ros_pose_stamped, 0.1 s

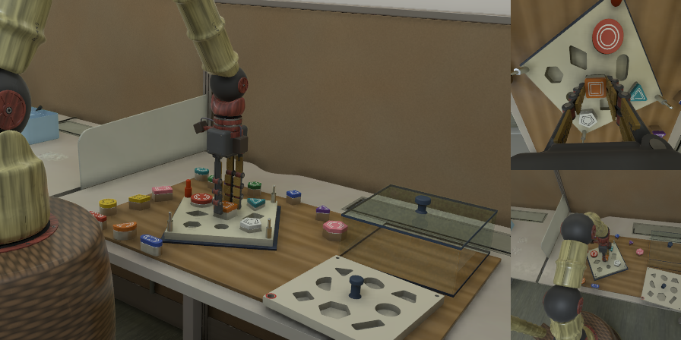R 572 187 63, 0 0 -100, 94 34 0, 41. Base. Camera -144 -891 564, 57 76 -31, 81 -58 4
pose: {position: {x: 0.5722, y: 0.1871, z: 0.0634}, orientation: {x: 0.574, y: 0.819, z: -0.002, w: 0.000}}
gripper: {position: 0.0405}
base: {forward: 0.0000, left: 0.0000, turn_left: 0.000}

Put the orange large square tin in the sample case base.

pose: {position: {x: 0.5722, y: 0.1876, z: 0.0576}, orientation: {x: 0.574, y: 0.819, z: -0.002, w: 0.000}}
gripper: {position: 0.0348}
base: {forward: 0.0002, left: -0.0001, turn_left: 0.000}
